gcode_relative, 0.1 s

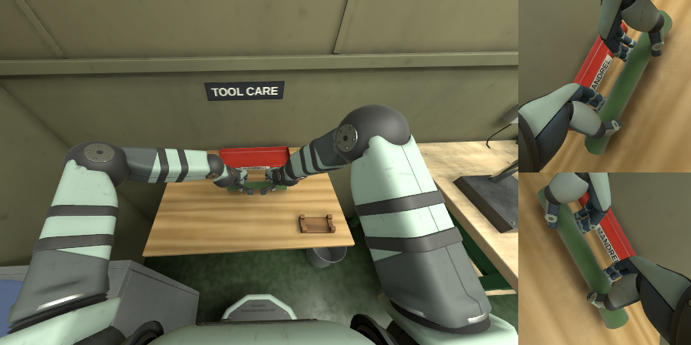R 565 -62 28, 1 -1 -100, 95 30 0, 26, tips 15 18 105, 17 59 106, 3 55 106, -10 51 103. L 565 56 28, 0 0 -100, -95 30 0, 27, tips 14 -18 105, 17 -60 106, 3 -56 106, -11 -53 103. Base. Camera 137 -2 625, 64 -2 -77, -3 -100 0

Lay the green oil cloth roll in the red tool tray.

T1 G91 G1 X0.8 Y0.5 Z13.7 A0.0 B0.0 C0.0 S11.2
T1 M100 (ring) -0.2 -2.2 -0.9
T2 G91 G1 X0.8 Y-0.2 Z14.5 A0.0 B0.0 C0.0 S12.3
T2 M100 (thumb) 0.1 -2.0 -0.5
